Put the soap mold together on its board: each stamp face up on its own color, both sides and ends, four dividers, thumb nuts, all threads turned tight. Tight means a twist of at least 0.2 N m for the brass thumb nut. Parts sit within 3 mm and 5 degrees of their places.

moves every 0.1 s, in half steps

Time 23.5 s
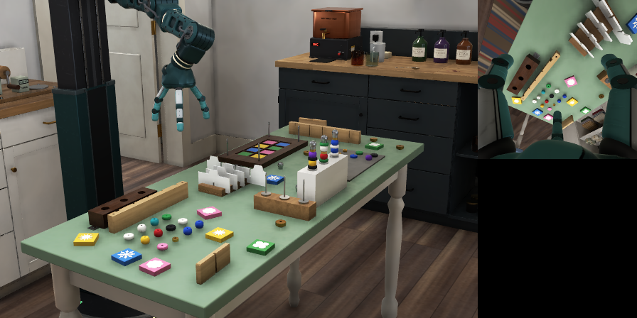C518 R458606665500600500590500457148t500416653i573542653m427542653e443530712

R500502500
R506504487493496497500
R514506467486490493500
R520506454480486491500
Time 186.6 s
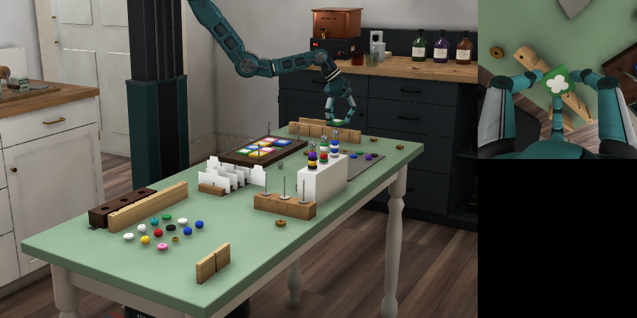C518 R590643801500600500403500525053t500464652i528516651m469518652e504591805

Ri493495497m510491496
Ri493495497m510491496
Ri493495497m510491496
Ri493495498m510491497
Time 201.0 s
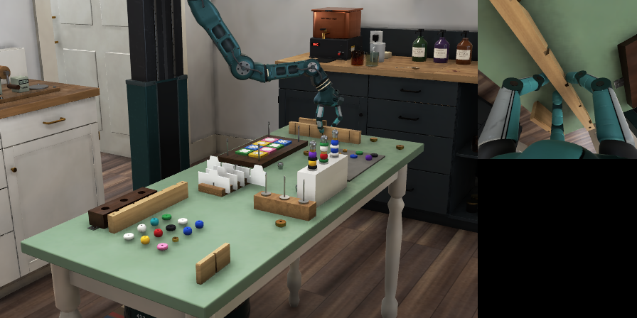C518 R582656819495600494400495508030t500478653i521512653m480512653e499594812

Rt500506500i500500499m505497500
Rt500506500m505497500
Rt500506500m505497500
Rt500506500m505497500
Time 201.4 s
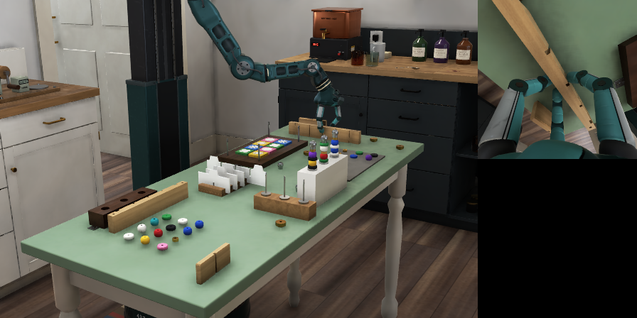C518 R582656819495600494400495508023t500484653i523513653m485509653e499594812

Rt500506500m505497500
Rt500507499i499500500m506497499
Rt500507499m506497499
Rt500507499m506497499
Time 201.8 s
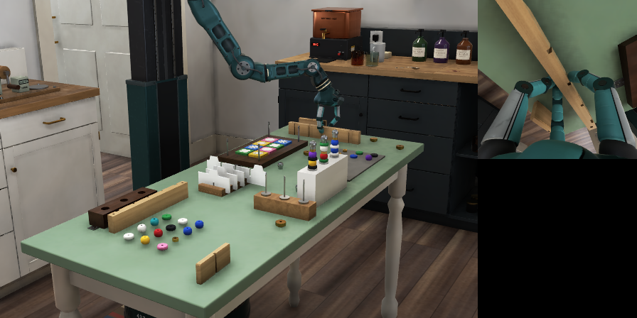C518 R582656819495600494400495508016t500490653i525514653m491505653e499594812

Rt500506499m505497499
Rt500503499
Rt500508495i487493495m510494494
Rt500515490i478487489m518489486
Rt500518488i474485486m521488483
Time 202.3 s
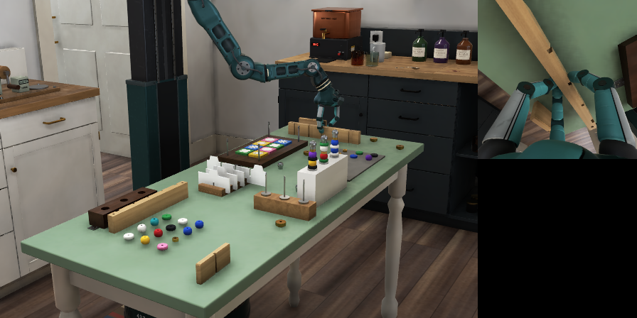C518 R582656819495600494400495508011t500493652i524514653m494503652e499594812

Rt500507494i481489491m511494490
Rt500488499i494497497m492505498
Rt500478501i504502500m479512502
Rt500478502i505503500m477513503
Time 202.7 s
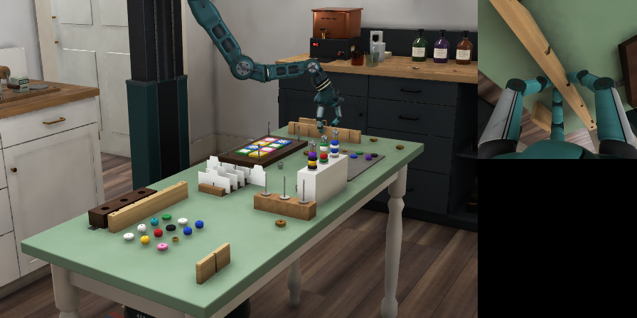C518 R582656819495600494400495508029t500479652i524514652m483510651e499594812

Rt500479501i507504500m478513502
Rt500490500i504502500m491505500
Rt500496500i501501500m498501500
R497498497t500501500
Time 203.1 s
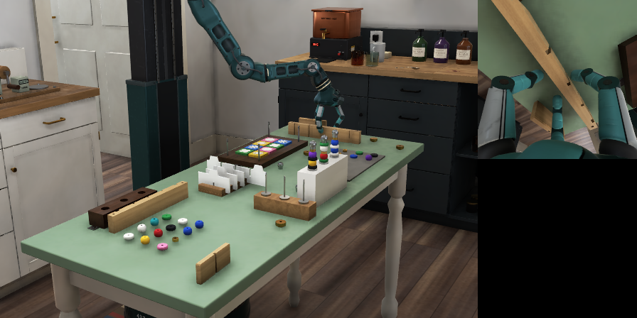C518 R582656819495600494400495508052t500466652i529517652m470517652e499594812

R497492497
R497486497
R496478496
R494472497
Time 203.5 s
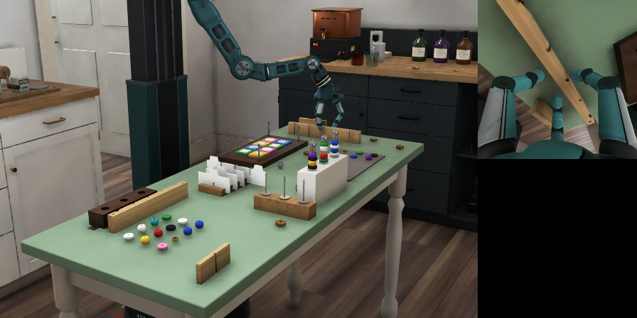C518 R582652819495600494400496508051t500467652i529517652m471517653e499594812

R497472497
R497476497
R497482497
R497490497
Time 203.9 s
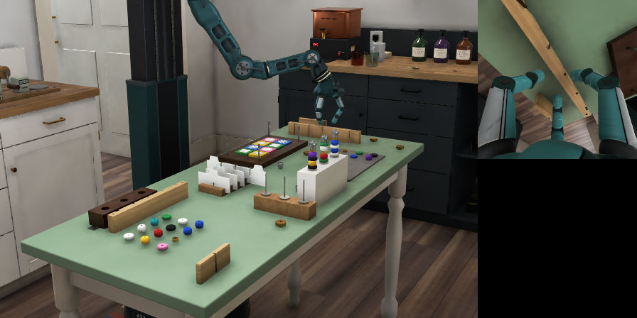C518 R582647820495600494400495508051t500467652i529517652m471517653e499594812

hold
hold
R497500497
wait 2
R497510497501498499500
R496520496
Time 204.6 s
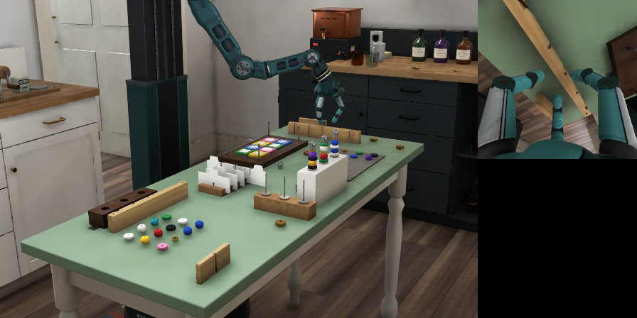C518 R582647820495600494400496507051t500467652i529517652m471517653e499594812

R494528494499498499500
R497528494499498499500
R497526497
R497522497t500502500i498499500m503498500
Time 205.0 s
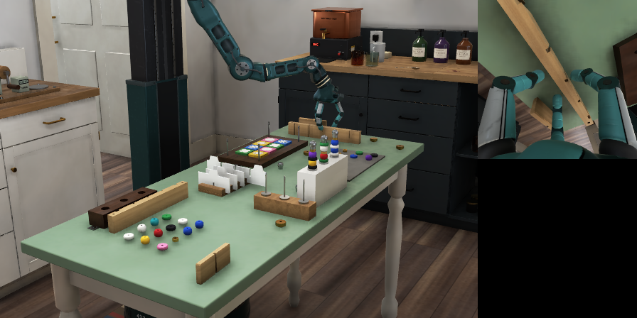C518 R582653819496600493400496506051t500467652i529517652m471517653e498594812

R497516497t500504500i496498500m505497500
R497510497t500504500
Rt500504500i496498500m505497500
Rt500504500i496498500m505497500
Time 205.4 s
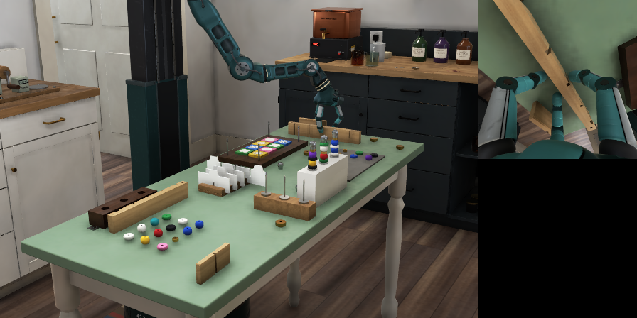C518 R582656819496600493400496506041t500471652i526515652m476514653e498594812

Rt500504500i496498500
Rt500504500i496498500m505497500
Rt500504500i501500500m505497500
Rt500504500i501500500m505497500
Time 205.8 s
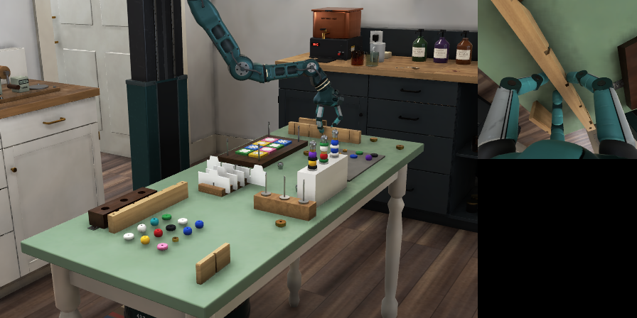C518 R582656819496600493400496506032t500476652i523513653m481511653e498594812

Rt500504500m505497500
Rt500504501m505497500
Rt500504501m505497500
Rt500505500m505497500
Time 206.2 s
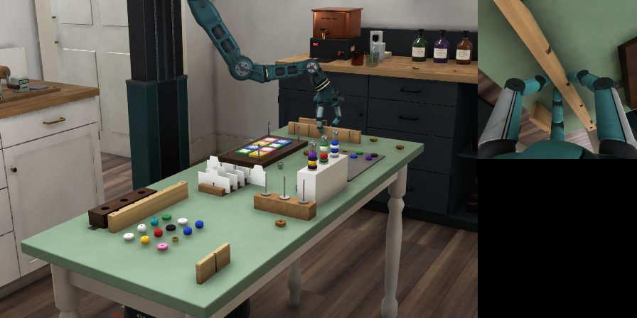C518 R582656819496600493400496506025t500481653i524514653m487508653e498594812

Rt500506500m505497500
Rt500506500m506497500
Rt500505500m506497499
Rt500506500m502499499
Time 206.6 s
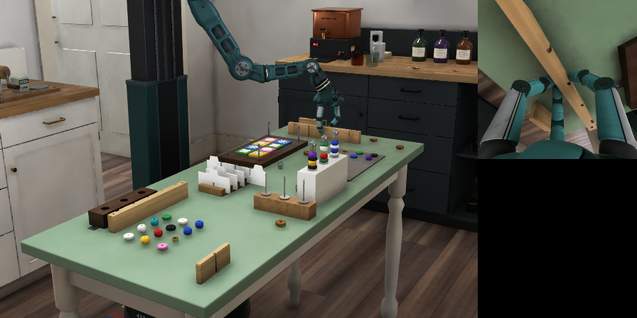C518 R582656819496600493400496506018t500488653i525515653m491505654e498594812

Rt500506500
Rt500506500
Rt500505497i493496497m507496496
Rt500511493i483490493m517490490
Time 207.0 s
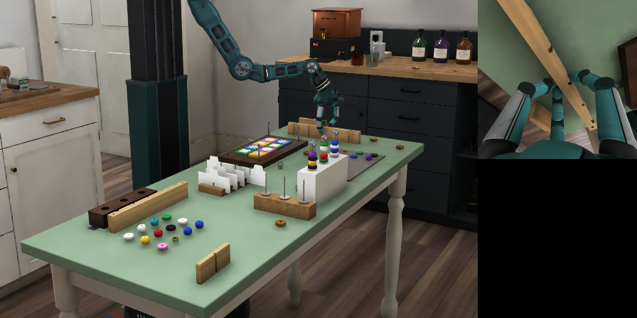C518 R582656819496600493400496506015t500492654i526515653m492505653e498594812

Rt500517487i474485486m525486482
Rt500519488i473484486m525486481
Ri473485485
hold
Ri474485486
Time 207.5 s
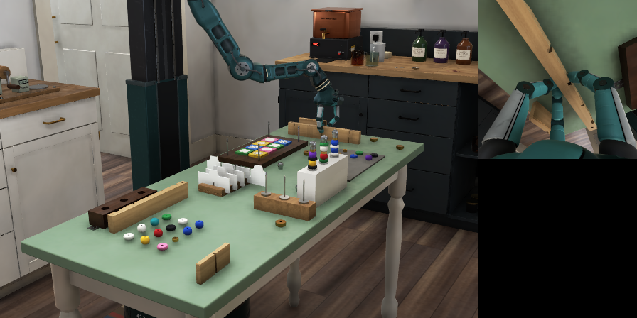C518 R582656819496600493400496506010t500494651i524514652m494503652e498594812

R496496496
R496484496
R493470490500504500500
R483458469500518500500
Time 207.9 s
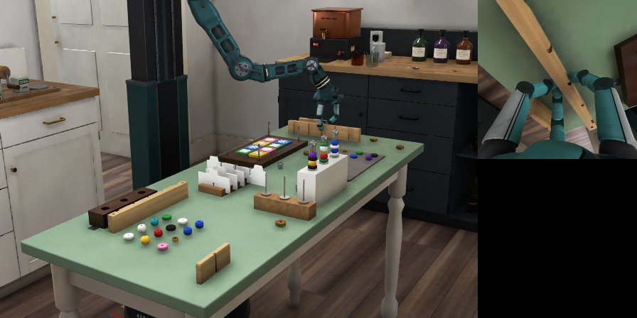C518 R582654819496600494400496506010t500494651i524514652m494503652e497595812

R470454448500534500500
R458452431500546500500
R451452421500554500500
R447452417501558501500
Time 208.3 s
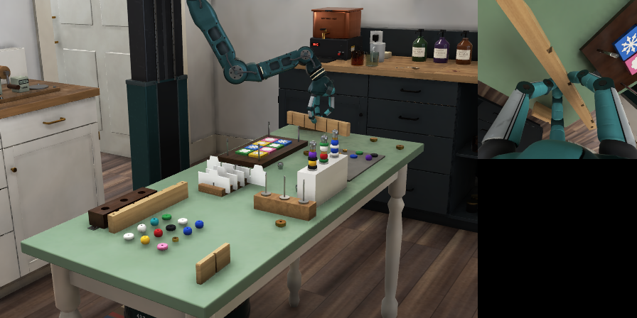C518 R573642806495600495408497538010t500494651i524514652m494503652e492597808

R445452419500558503500
R443456421499558501500
R441462423499558501500
R440476424500558503500
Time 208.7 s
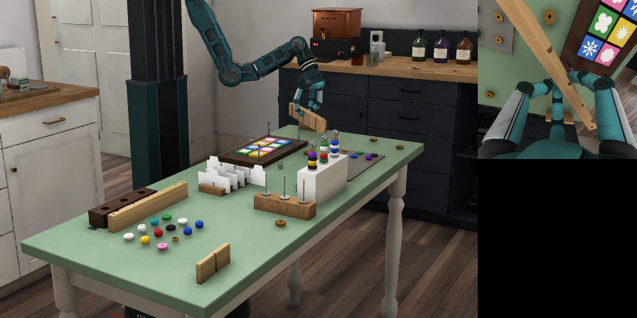C518 R561632789494600498433497574010t500494651i524514652m494503652e489599804

R440490424500558503500
R438500426499558501500
R437504430499556501500
R440504436500554503500
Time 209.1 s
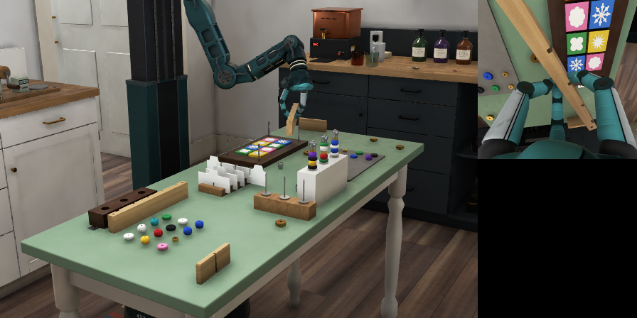C518 R550631776493600501465497594010t500494651i524514652m494503652e485600799

R443502441500550503500
R451504452500542500500
R461508462500532500500
R474512475499522501500
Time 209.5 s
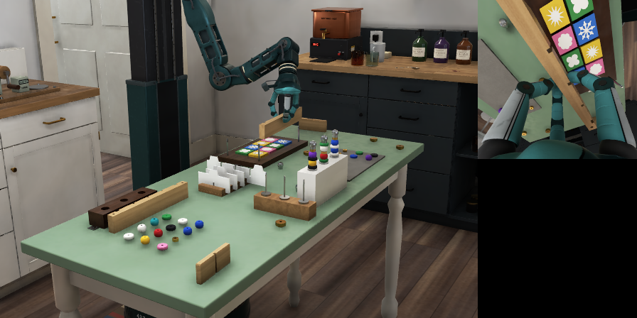C518 R538632764494600504502496600010t500494651i524514652m494503652e482601796

R486516486499512501500
hold
hold
hold
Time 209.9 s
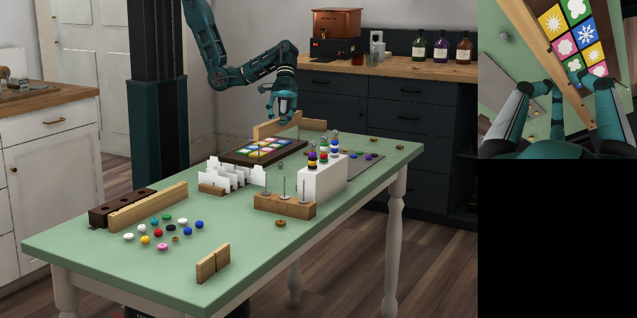C518 R536634762494600504508497600010t500494651i524514652m494503652e481601796

hold
hold
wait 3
R500506494501500499500
R501510493
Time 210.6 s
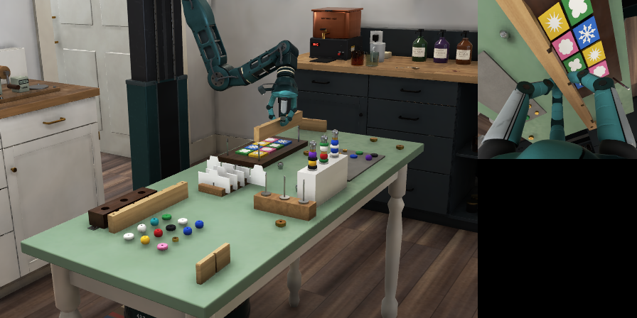C518 R537634762494600504507497600010t500494651i524514652m494503652e481601796

R500510494
R500508497501500499500
R500508497
R499510496
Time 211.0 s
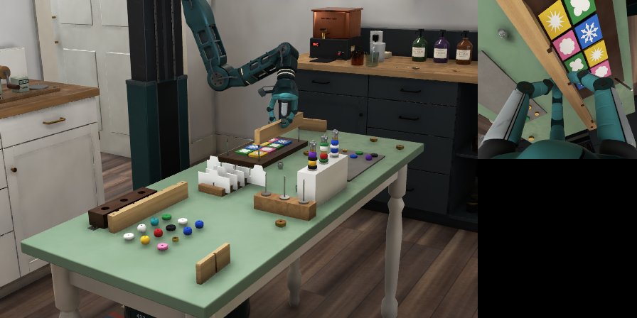C518 R537636761495600505507496600010t500494651i524514652m494503652e481601796

R497510497
R499508499
R499506499
hold
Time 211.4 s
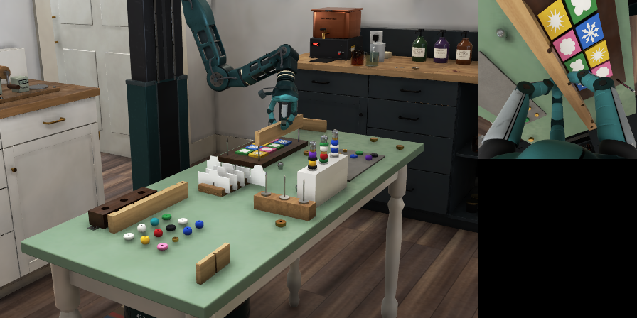C518 R537637762495600505507496600010t500494651i524514652m494503652e481601796

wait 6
R497502497
R497504497
R497508497
R497512497
